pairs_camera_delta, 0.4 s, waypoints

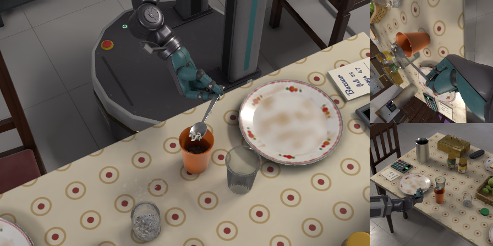R 72 -71 1405, 88 33 -34, -6 79 62, 0, tips 15 43 122, 23 56 121, 7 52 123, -8 29 64, -17 31 57. Camera 1243, 0 -56 -83

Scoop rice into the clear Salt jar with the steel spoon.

position x=-19 y=+4 z=-4 rotation rx=+1.1 ry=-4.7 rz=-3.9 thumb thumb_x=+4 thumb_y=+42 thumb_z=-32 index index_x=-2 index_y=-13 index_z=-5 middle middle_x=-4 middle_y=-26 middle_z=-19 ring ring_x=+0 ring_y=+0 ring_z=-2 little little_x=+1 little_y=+0 little_z=+1
